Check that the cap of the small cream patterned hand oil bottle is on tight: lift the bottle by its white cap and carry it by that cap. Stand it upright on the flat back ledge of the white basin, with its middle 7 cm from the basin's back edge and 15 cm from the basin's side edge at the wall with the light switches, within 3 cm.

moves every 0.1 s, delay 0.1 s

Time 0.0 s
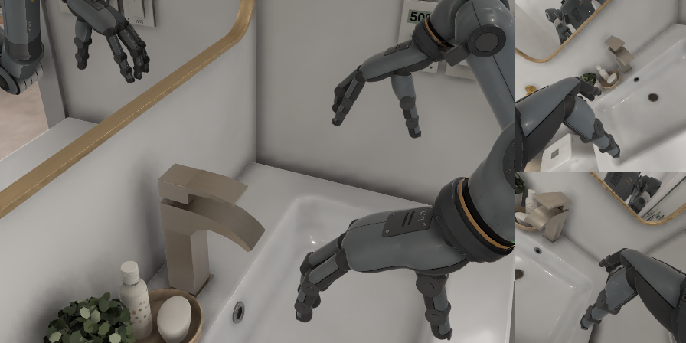C533 R546601440500600500409501542096t517487622i529606624m506607625r482607621e624621422 L527596343500600500591500459096t517513622i529394623m506393625r482393621e568616274

hold
Lm500502500
Lm500519499r501511501
Lm500544486r504542495
Li500501500m500556464r505563468
Lm500543457r504553450
Lm500520468r501526456
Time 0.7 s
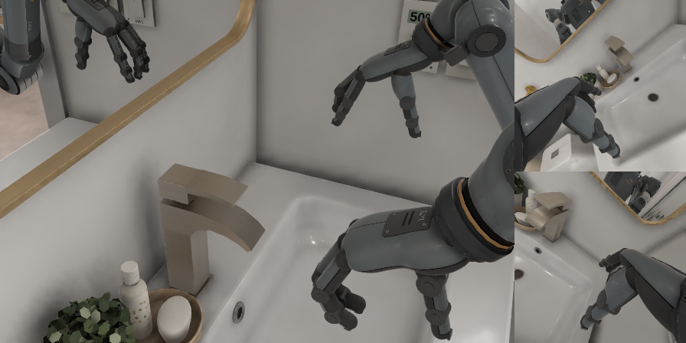C533 R546601440500600500409501542096t517487622i529606624m506607625r482607621e624621422 L527596343500600500591500459076t517513622i529395624m506445602r487447605e568616274

hold
Lm500502493r500501493
Li500501501m500500495r500499494
R501501500 L497501502500501501500t500494502i499511502
R502502499e504501505 L492502505499502502500t500489502i498517502r500499497
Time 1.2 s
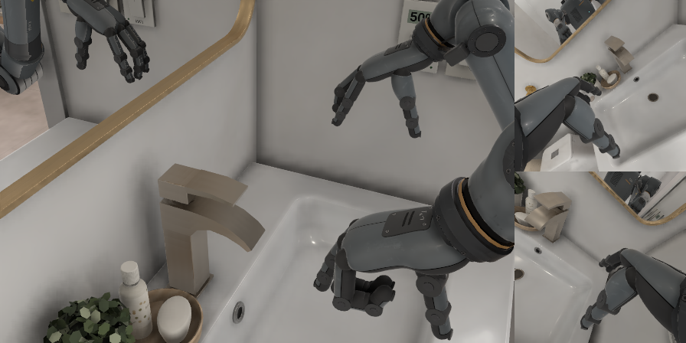C533 R546601440500600500409501542096t517487622i529606624m506607625r482607621e624621422 L527596343500600500591501459070t517513622i529395624m506456576r487460568e568616274

R503503498e508501508 L484504509498505504500t500488501
R505506498e510503507 L475506514498509507500t500488500i499510499
R507509496e511505502 L471507517498511509500t500490499i499509499
R508510495 L471507517497513510500t500488500i499510500
R510511494 L474507516497514511500t500488500i500505500
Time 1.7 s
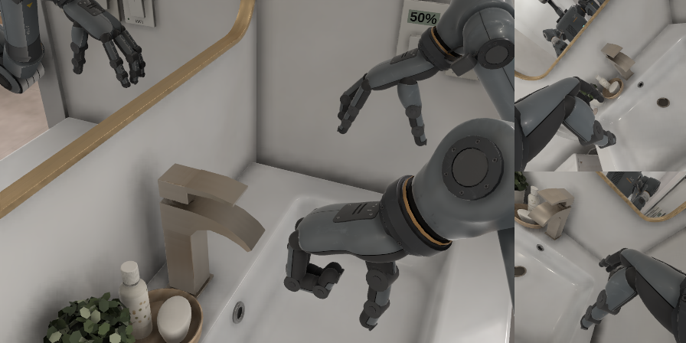C533 R549605438500600500409501542096t517487622i529606624m506607625r482607621e628623425 L515599350488599497583508445042t517495623i527417625m506456575r487459567e565613273

R511513494 L475507514497514512500t500495500i500505500
R512514493 L476507514497514512500t500497500
R513515493 L477506514497514512500t500499500i500502500
R513516493 L477506513497514512500t500498500
R514516492 L478506513497514512500t500498500i500504500
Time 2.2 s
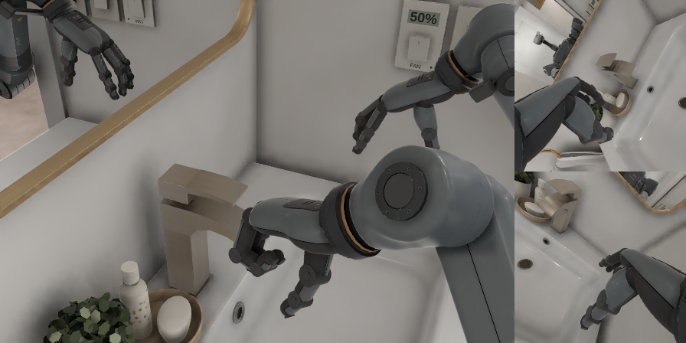C533 R555612435500600500409500542096t517487622i529606623m506607625r482607621e637628421 L501603358466594496563520425031t517487624i526423625m506456575r487459567e563610271

R514516492 L478506513497514511500t500490499i499511498m500500498r500500498
R514517492 L477507513497514511500t500497500i500502500m500501500r500501500
R514517493 L476507513497514512500t499500500i501496500
R513516493 L476507514497514512500t500504500m500500501r500500501
R512515493 L474508515497514511500
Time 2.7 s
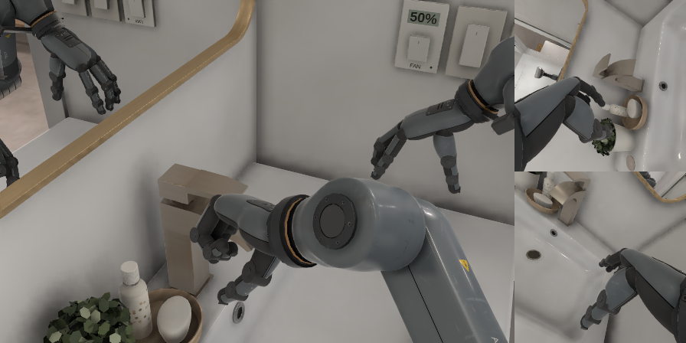C533 R563622430500600500409500542096t517487622i529606623m506607625r482607621e649633417 L487606366446584501536524410025t517483623i526425625m506457575r487460566e561607271

R512515493 L471508516497514511500t500501500
R511513494e518505489 L468509517497513511500
R510512495e515505487 L466509518497512510500
R509510495 L467508518498509507500
R507509496 L472507516
